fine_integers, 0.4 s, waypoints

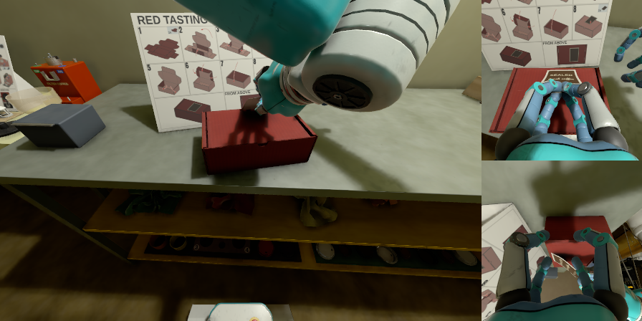R 559 -181 123, -8 45 -89, -80 51 33, 52, tips 0 -33 124, 33 0 123, 0 33 123, -32 0 123. L 480 -53 143, 85 17 -50, 48 -64 60, 0, tips 0 6 122, 7 0 122, 0 -7 122, -7 0 122. Base. Head 0 43. Camera 160 0 269, 73 0 -68, 0 -100 0
55912,-18077,12290,-13299,26014,6767,5239,0,-3322,12357,3267,0,12303,0,3257,12311,-3231,0,12307,48001,-5299,14341,22133,11628,13914,0,0,628,12225,650,0,12161,0,-699,12187,-677,0,12176,0,0,0,-10,7496

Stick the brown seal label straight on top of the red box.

55177,-14186,11743,-13720,26728,4821,5264,0,-3375,12285,3302,0,12310,0,3292,12319,-3340,0,12305,46404,-5577,11897,23085,12274,12446,0,-100,-385,11607,-665,0,11348,-200,504,11481,623,-100,11376,-3,0,1,-10,7491
